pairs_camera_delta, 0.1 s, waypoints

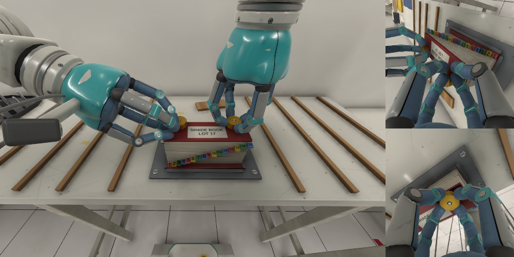R 73 -16 223, -1 73 68, 19 67 -72, 21, tips 0 -17 122, 16 0 121, 0 18 122, -18 0 122. L -38 -3 205, 83 40 39, -31 91 -28, 9, tips 0 11 123, 11 0 123, 0 -11 123, -10 0 123. Base. Head 0 43. Camera 234, 0 -73 -68

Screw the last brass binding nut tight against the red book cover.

R: position x=+1 y=-2 z=+1 rotation rx=+0.0 ry=+20.5 rz=+18.3 grip=-14 thumb thumb_x=+0 thumb_y=+12 thumb_z=-7 index index_x=-16 index_y=+0 index_z=-9 middle middle_x=+0 middle_y=-18 middle_z=-9 ring ring_x=+19 ring_y=+0 ring_z=-11 | L: position x=-2 y=+6 z=+4 rotation rx=-1.3 ry=-1.1 rz=+0.9 grip=-9 thumb thumb_x=+0 thumb_y=+0 thumb_z=+0 index index_x=+0 index_y=+0 index_z=+0 middle middle_x=+0 middle_y=+10 middle_z=-5 ring ring_x=-3 ring_y=+0 ring_z=+2 | base forward=+1 left=+0 turn_left=+0.0 | head pan=+0.7 tilt=-0.1
